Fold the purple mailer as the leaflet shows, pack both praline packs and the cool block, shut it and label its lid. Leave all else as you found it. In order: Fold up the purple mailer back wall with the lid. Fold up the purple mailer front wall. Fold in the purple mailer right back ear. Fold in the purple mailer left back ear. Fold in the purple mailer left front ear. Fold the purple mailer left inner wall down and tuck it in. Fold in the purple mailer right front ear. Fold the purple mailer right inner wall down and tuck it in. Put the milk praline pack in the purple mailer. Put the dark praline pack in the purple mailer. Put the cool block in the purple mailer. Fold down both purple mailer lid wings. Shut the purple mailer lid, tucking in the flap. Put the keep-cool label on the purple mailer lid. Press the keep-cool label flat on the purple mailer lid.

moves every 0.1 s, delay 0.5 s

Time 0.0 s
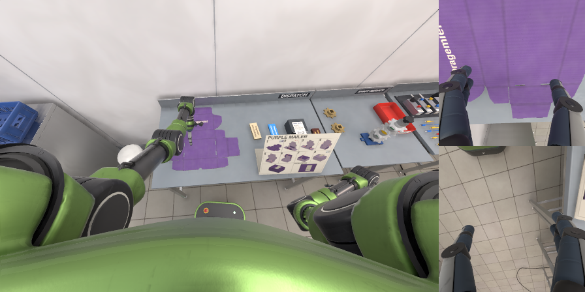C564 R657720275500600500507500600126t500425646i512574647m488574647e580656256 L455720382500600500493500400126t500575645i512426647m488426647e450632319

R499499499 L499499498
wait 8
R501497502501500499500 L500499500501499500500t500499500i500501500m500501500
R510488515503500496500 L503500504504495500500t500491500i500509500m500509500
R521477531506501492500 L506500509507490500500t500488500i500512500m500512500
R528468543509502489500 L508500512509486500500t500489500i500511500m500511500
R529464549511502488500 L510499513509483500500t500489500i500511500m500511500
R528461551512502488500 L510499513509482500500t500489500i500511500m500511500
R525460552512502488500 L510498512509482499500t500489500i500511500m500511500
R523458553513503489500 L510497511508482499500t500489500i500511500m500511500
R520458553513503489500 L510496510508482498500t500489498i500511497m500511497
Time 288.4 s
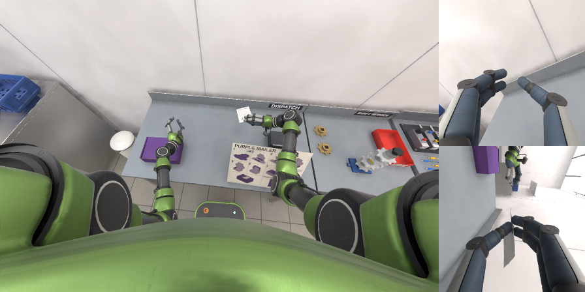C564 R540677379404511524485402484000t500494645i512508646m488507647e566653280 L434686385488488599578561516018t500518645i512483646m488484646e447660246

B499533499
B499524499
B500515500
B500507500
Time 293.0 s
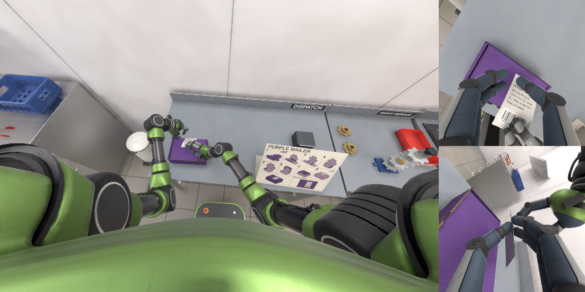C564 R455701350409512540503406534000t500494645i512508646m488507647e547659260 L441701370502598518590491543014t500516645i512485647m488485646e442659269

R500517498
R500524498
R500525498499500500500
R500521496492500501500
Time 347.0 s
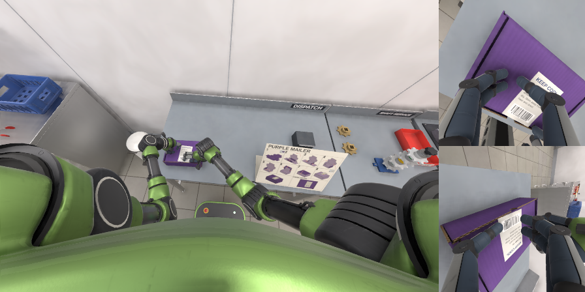C564 R453718335425566508435425506029t500476646i512523647m488523647e538656267 L428722354501598517590491543014t500516646i512485646m488486645e444660258

R498503500
R497501500 Lm500496504
R496500500 Lm500495504
hold
R498500500
R499499500
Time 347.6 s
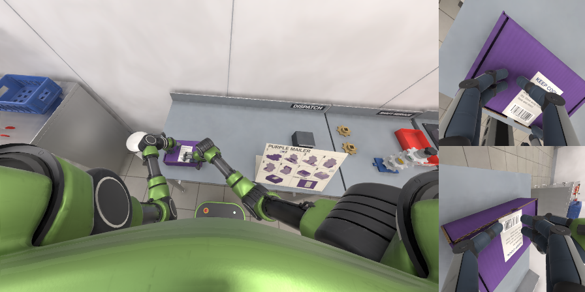C564 R453718335425566508435425506029t500476646i512523647m488523647e538656267 L428722355501598517590491543014t500516646i512485646m488486646e444660258

R500498500 Lm500494503
R500497500
R500496500
R500496500500501500500 Lm500493503
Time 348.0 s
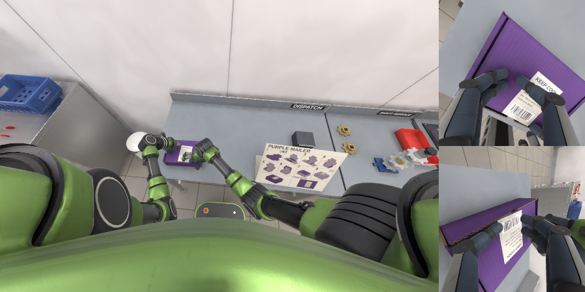C564 R452719336425566508435425506030t500476646i512523647m488523647e537656268 L428721355501598517590491543014t500516646i512485646m488486646e444660258

R500496501500502500500
R500496501500505501500
R501496501500508502500t500502499
R501495500501511504500 Lm500493503
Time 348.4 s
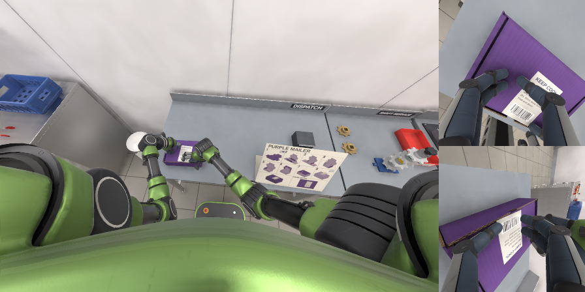C564 R451719336425566508435425506030t500475646i512523647m488523647e537656268 L428721355501599517590491543014t500516646i512485646m488486646e444660258

R502496500501513505500t500503499 Lm500492503
R502496500502513506500
R502497500502513506500
R501496500502513507500 Lm500491504
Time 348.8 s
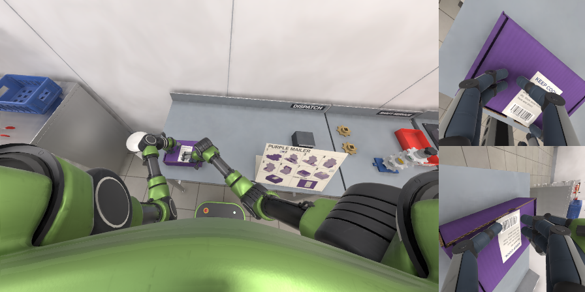C564 R451718336425566509435425508031t500475646i512523647m488523647e537656267 L428721355501598517590491543014t500516646i512485646m488486646e444660258

R501497500502513507500t500504499
R500497500502511506500
hold
Rt500503500 Lm500490504
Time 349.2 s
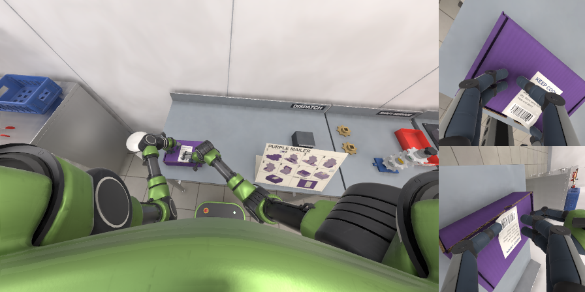C564 R451716336424562520440422515031t500475646i512523647m488523647e540657264 L428721355501598517590491543014t500516646i512485646m488486646e444660258

Rt500503500
hold
hold
R501500500502503504500
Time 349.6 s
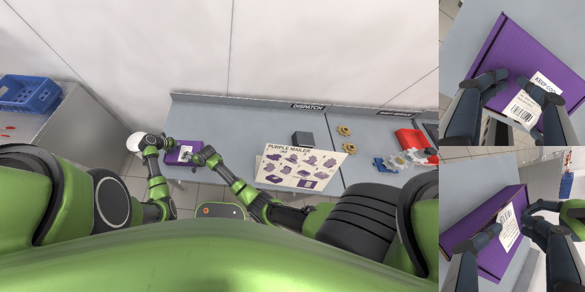C564 R452715336423556532448417522030t500476645i512523647m488523647e543658260 L428721355501598517590491543014t500516646i512485646m488486646e444660258

R501500499504506507500 Lm500489504
R501500499505509509500
R501499499505510510500t500501500
R500500499506510510500
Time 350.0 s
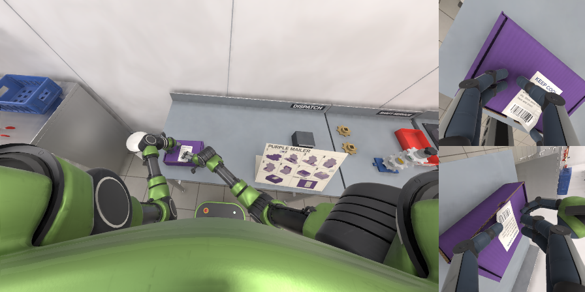C564 R451715336424555534450416522029t500476645i512523647m488523647e543659259 L428721355501598517590491543014t500516646i512485646m488486646e444660258

R500500499506509510500
R500500498507509510500 Lm500489504
R500501498507509510500
R500501498507509510500t500499500 Lm500488504
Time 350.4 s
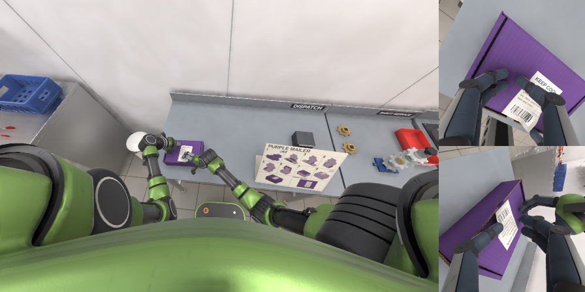C564 R452715336423549540456413522029t500477645i512523647m488523647e546659256 L428721355501598517590491543014t500516646i512485646m488486646e444660258

R500501498506509509500t500499500
R500501498505506507500t500498500
hold
hold
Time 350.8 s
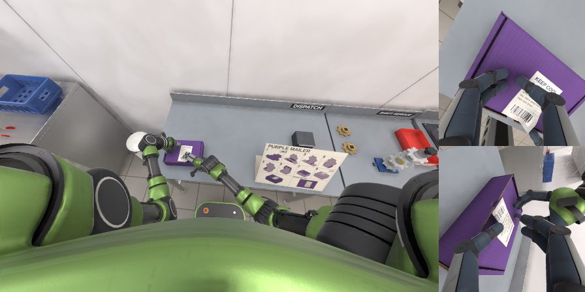C564 R452715336423538551468407521028t500477645i512523647m488523647e549660252 L428721355501598518590491543014t500516646i512485646m488486646e444660258

hold
Lm500487504
Lm500487505
hold
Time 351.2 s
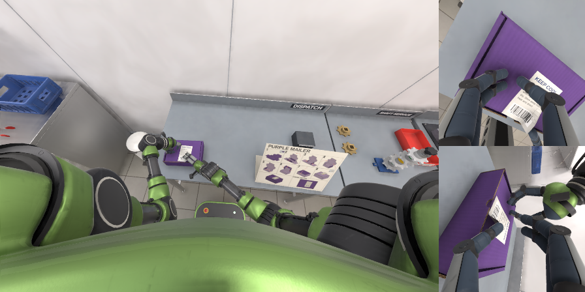C564 R452715336425526561480403516029t500477645i512523647m488523647e552660249 L428721355502598518590491543014t500516646i512485646m488486646e444660258

hold
R500500501
hold
R500501501500501500500
hold
Lm500486504
hold
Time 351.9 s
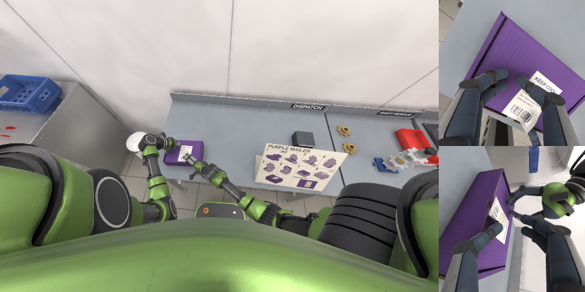C564 R452715336425524562481403515029t500476645i512523647m488523647e552660249 L428721355502598518590491543014t500516646i512485646m488485647e444660258

hold
R499499500497497496500
R498499501495495493500
R498498502492493490500
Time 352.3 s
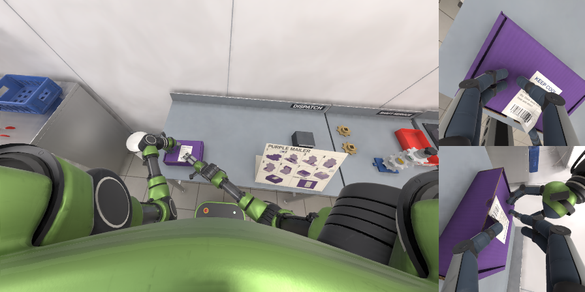C564 R452715336426524562481403515029t500476645i512523647m488523647e552660249 L428721355502598517590491543014t500516646i512485646m488486647e444660258

R498499502492493489500
R498499502492493489500
R497500503493493489500
R497500502493493489500 Lm500486504
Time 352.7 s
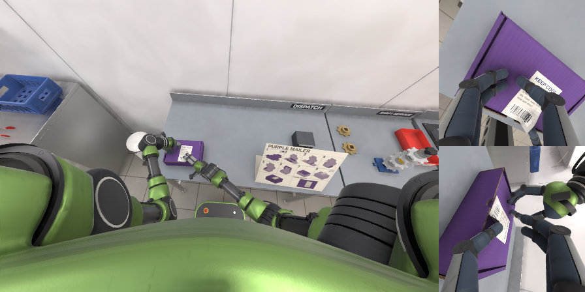C564 R452715336425526561479404516029t500476645i512523647m488523647e551660249 L428721355502598518590491543014t500516646i512485646m488485647e444660258

R497500502493493490500
R497501502494493490500
R497500502494492490500
R497500502495492490500
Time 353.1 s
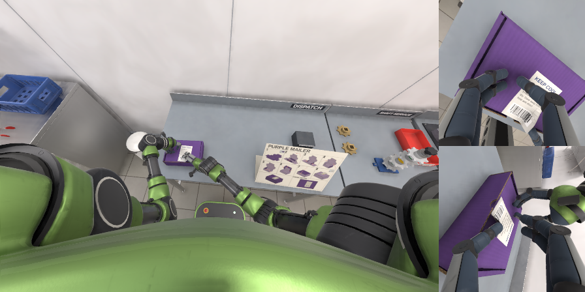C564 R451715337425540552467408523029t500476645i512523647m488523647e548660252 L428721355502598517590491543014t500516646i512485646m488485647e444660258

R497500502495493489500
R497501501495493489500 Lm500485504
R497501501495493489500
R497501501495493490500
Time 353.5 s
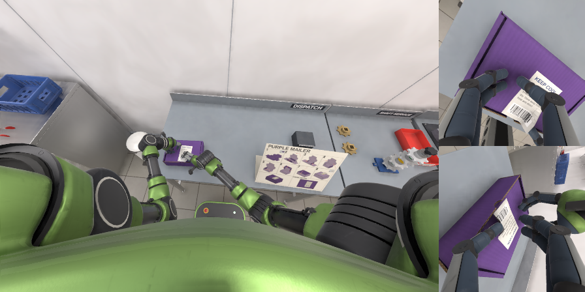C564 R450716337426552543455415526029t500476645i512523647m488523647e544659257 L428721355502598517590491543014t500516646i512485646m488485646e444660258

R497501501495493490500
R497501501496493490500 Lm500485505
R497500501496492490500
R497501501497492489500
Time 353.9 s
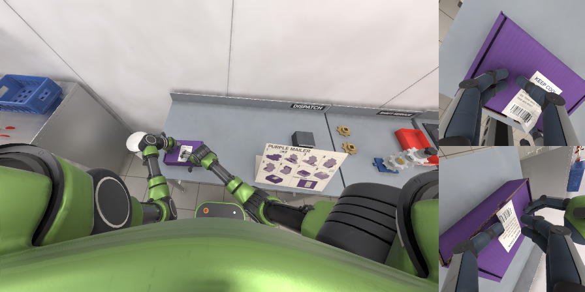C564 R449716338430563534443422526029t500476645i512523647m488523647e539657262 L428721355502598517590491543014t500516646i512485646m488485646e444660258

R497501501497492489500
R496502501496491486500
R495503501496489484500
R496503500497487486500
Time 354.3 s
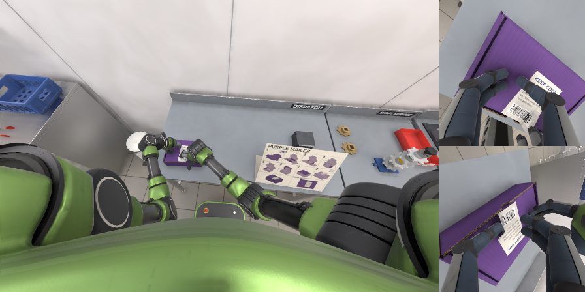C564 R448717338435572525433431525030t500476645i512523647m488523647e534655267 L428721355502598517590491543014t500516646i512485646m488485646e444660258

R497502500498486491500
R499501500499490496500
hold
hold
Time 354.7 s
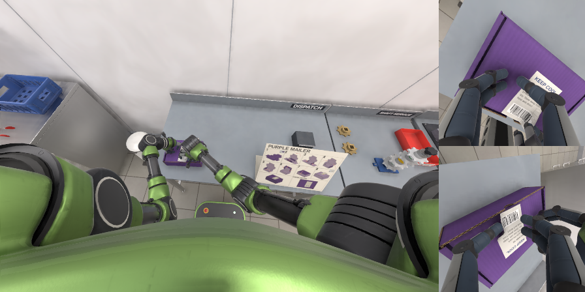C564 R448718338444581516422441521030t500476645i512523647m488523647e528652273 L428721355502598518590491543014t500516646i512485646m488485646e444660258

hold
hold
R501501499t500501500i500499500m500499500
R502501499t500504499i500496499m500496499 Lm500484505
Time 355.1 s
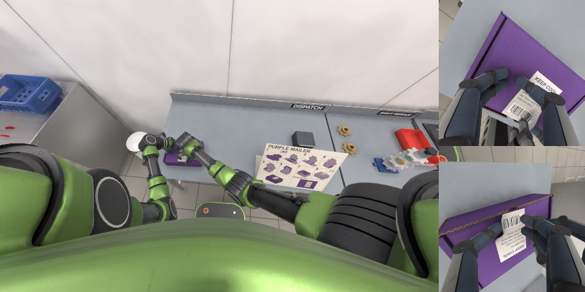C564 R447719338451587506414450511030t500476645i512523647m488523647e521647278 L428721355502598517590491543014t500516646i512485646m488485646e444660258

R503502499t500504500i500495500m500495500
R504501499t500501500i500499500m500499500
R504502499t500504499i500497499m500497499
Rt500504500i500495500m500495500
R503502499i500496500m500496500
